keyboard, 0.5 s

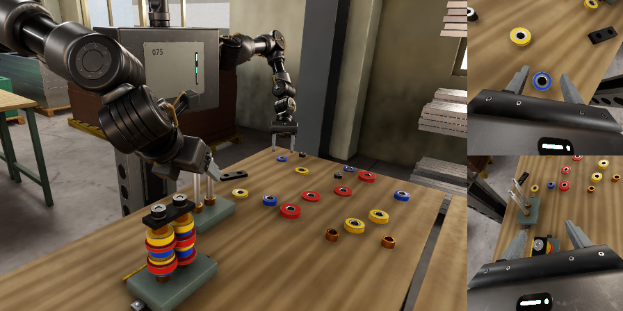R -68 261 565, 29 67 69, 92 0 -39, 78. L 212 468 1243, -10 67 -73, -99 0 14, 62. Base. Camera 518, 1 37 93, 100 -2 0

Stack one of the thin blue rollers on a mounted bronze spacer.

L> d1 f20
